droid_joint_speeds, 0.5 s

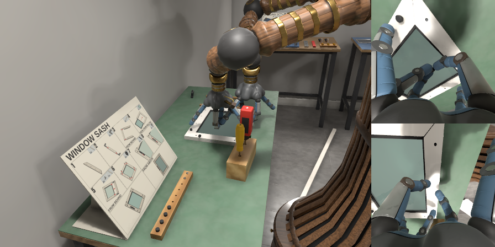R joints 34 78 -122 122 61 -70 -34, 460 -68 50, 0 0 -100, -64 77 0, 24, tips 0 -22 179, 146 0 158, 0 22 179, -146 0 157. L joints 26 76 -114 101 71 -70 -14, 590 25 46, 0 0 -100, 8 100 0, 7, tips 0 13 162, 121 0 175, 0 -13 162, -130 0 170. Torso joints 467. Base. Camera 442 1147 653, 23 -86 -46, -97 -23 -6

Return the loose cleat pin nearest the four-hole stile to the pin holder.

[0.00, 0.00, 0.00, 0.00, 0.00, 0.00, 0.00, 0.88, 0.000, 0.000, 0.000, 0.000, 0.000, 0.000, 0.000, 0.000, 0.000, 0.004, 0.001, 0.003, 0.01, 0.02, 0.02, 0.03, 0.02, -0.02, 0.00, 1.00, 0.000, 0.000, 0.000, 0.000, 0.000, 0.000, 0.002, -0.001, 0.002, 0.007, 0.000, 0.003, 0.000, 0.000, 0.000, 0.000]
